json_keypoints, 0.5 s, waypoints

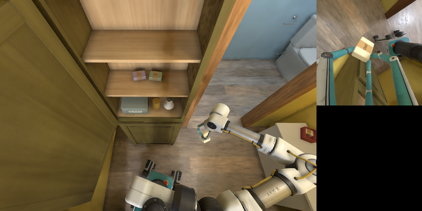R 453 -183 881, -14 0 -99, -72 68 11, 40, tips 0 -59 201, 8 5 200, -10 4 199. Base. Camera 97 14 1817, 45 16 -88, 33 -94 0
{"arm": {"points": [469.6, -183.5, 999.7, 474.3, -203.9, 877.7, 430.7, -162.7, 884.1], "thumb": [0.0, -58.9, 201.0], "index": [8.5, 4.7, 200.1], "middle": [-10.3, 4.2, 199.3]}, "base": [0.0, 0.0, 0.000]}

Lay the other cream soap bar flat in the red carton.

{"arm": {"points": [478.6, -258.7, 946.0, 492.0, -283.8, 827.3, 450.6, -265.4, 827.3], "thumb": [0.0, -47.5, 200.8], "index": [6.6, -3.6, 198.2], "middle": [-8.7, -2.8, 197.7]}, "base": [0.0, 0.1, 0.000]}
